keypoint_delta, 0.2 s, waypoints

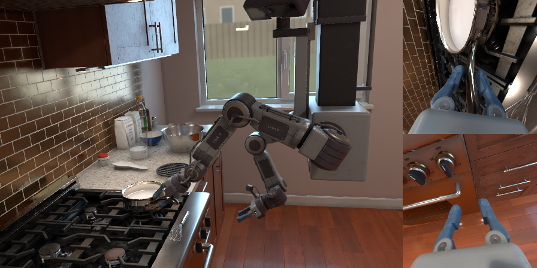R 124 723 1293, -82 54 18, 20 -1 98, 32. L -176 529 1093, -75 63 21, 57 77 -29, 21. Base. Camera 1548, -2 27 96, 100 6 0

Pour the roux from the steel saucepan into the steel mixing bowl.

R501500500 L500500499490485507512517496 B500500500
